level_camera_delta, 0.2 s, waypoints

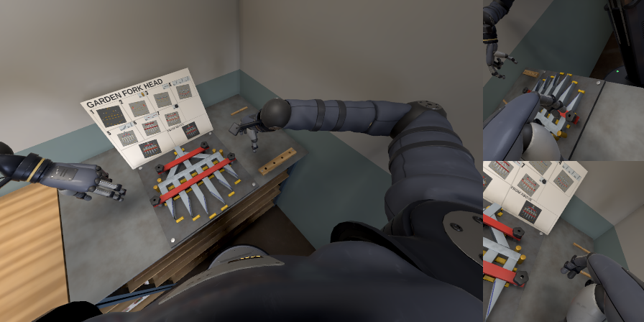R 27 454 400, 0 100 0, -41 0 91, 80, tips 15 -1 124, 24 94 125, 6 94 125, -10 40 66, -22 39 59. L -406 453 178, 0 100 1, -100 0 -6, 80, tips 15 1 124, 24 -94 126, 7 -94 125, -10 -40 66, -21 -39 60. Base. Head -14 56. Camera 1477, 0 83 56, 100 0 0

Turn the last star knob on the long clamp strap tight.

done
